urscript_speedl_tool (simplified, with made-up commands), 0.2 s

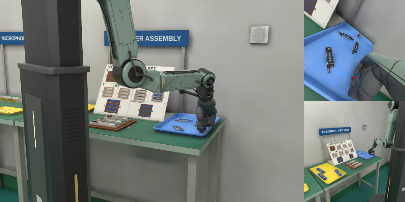R 226 390 1282, -9 97 -20, 40 22 89, 7, tips 22 37 128, 24 75 131, 8 52 88, -13 48 78. Base. Camera 399, 0 19 98, 100 -1 0

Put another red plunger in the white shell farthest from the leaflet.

speedl(in_tool([0.000, 0.000, 0.000, 0.00, 0.00, 0.00]), a=5)
rq_move(239)
set_thumb([0.000, 0.000, 0.000])
set_index([0.000, 0.000, 0.000])
set_middle([0.000, -0.001, 0.006])
set_ring([0.000, 0.000, 0.006])
set_base([0.000, 0.000, 0.00])
